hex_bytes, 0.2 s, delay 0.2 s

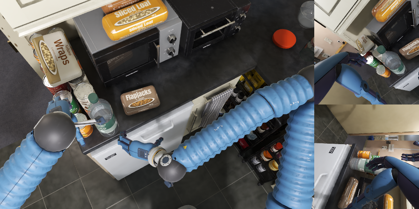R -52 904 271, 1 73 68, -100 -1 3, 116, tips 15 -27 139, 23 111 142, 6 111 142, -11 112 137. L -258 733 266, 0 100 0, 48 0 -88, 116, tips 15 27 139, 23 -111 142, 6 -111 142, -10 -112 137. Camera 1977, 0 91 42, 100 0 0

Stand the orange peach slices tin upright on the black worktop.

8057FC7FD7FE7D87FE0008008008008008008008008008008008008007FC8057FE800800800000800800800800800800800800800800800800
